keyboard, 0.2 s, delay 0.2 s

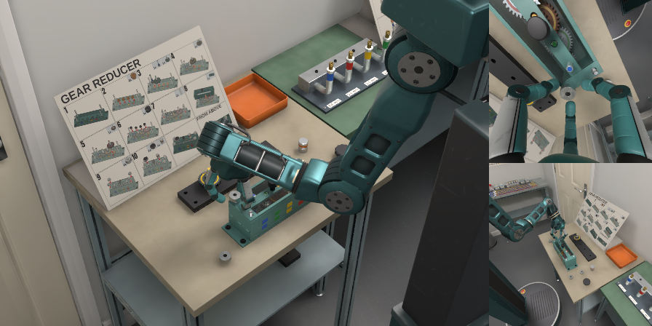R -36 1142 1039, 0 100 0, -44 0 -90, 41, tips 0 -30 152, 25 15 152, -24 14 153. Base. Camera 1243, -1 71 71, 100 1 0

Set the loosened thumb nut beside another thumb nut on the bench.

> d1 w1 x21 thumb 0 7 -3 index -9 -5 -4 middle 12 -6 -5
